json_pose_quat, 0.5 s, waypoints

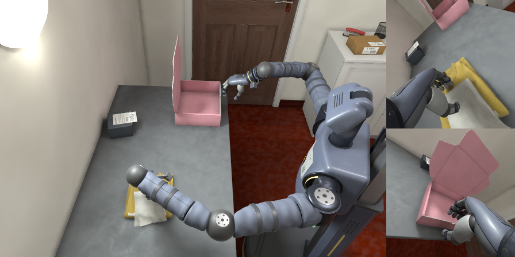R 525 -288 965, 17 0 -99, 98 1 17, 39, tips 15 20 124, 21 74 125, 4 74 125, -13 75 122, -28 76 109. L 665 300 868, -5 12 -99, -40 91 13, 46, tips 15 -16 124, 21 -77 125, 4 -77 125, -13 -78 122, -27 -80 110. Base. Camera 255 853 1879, 27 -66 -70, -92 -39 1
{"right": {"position": [0.525, -0.288, 0.965], "rotation": [0.060, 0.701, 0.708, 0.062], "gripper": 0.039, "thumb": [0.015, 0.020, 0.124], "index": [0.021, 0.074, 0.125], "middle": [0.004, 0.074, 0.125], "ring": [-0.013, 0.075, 0.122], "little": [-0.028, 0.076, 0.109]}, "left": {"position": [0.665, 0.300, 0.868], "rotation": [0.013, 0.206, -0.976, -0.062], "gripper": 0.046, "thumb": [0.015, -0.016, 0.124], "index": [0.021, -0.077, 0.125], "middle": [0.004, -0.077, 0.125], "ring": [-0.013, -0.078, 0.122], "little": [-0.027, -0.080, 0.110]}, "base": [0.000, 0.000, 0.000]}

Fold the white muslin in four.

{"right": {"position": [0.524, -0.287, 0.965], "index": [0.021, 0.073, 0.125], "middle": [0.004, 0.073, 0.125]}, "left": {"position": [0.666, 0.299, 0.849], "rotation": [0.012, 0.206, -0.976, -0.065], "gripper": 0.044, "thumb": [0.015, -0.017, 0.124], "index": [0.021, -0.076, 0.125], "middle": [0.004, -0.076, 0.125], "ring": [-0.013, -0.077, 0.122], "little": [-0.027, -0.079, 0.110]}}
